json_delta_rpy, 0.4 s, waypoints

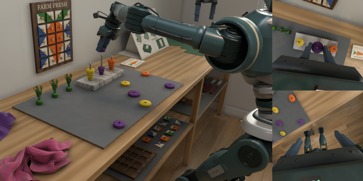R 396 -131 1143, 0 0 -100, 0 -100 0, 110. L 676 268 980, 40 14 -91, 33 -95 0, 38. Base. Camera -383 1031 1366, 66 -63 -42, -67 -74 6

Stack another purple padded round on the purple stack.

{"right": {"position": {"x": -0.2, "y": 0.6, "z": 0.1}}, "left": {"position": {"x": 3.4, "y": -5.1, "z": -4.1}, "rotation": {"roll": 0.1, "pitch": 0.1, "yaw": -0.1}, "grip": 0.00}}
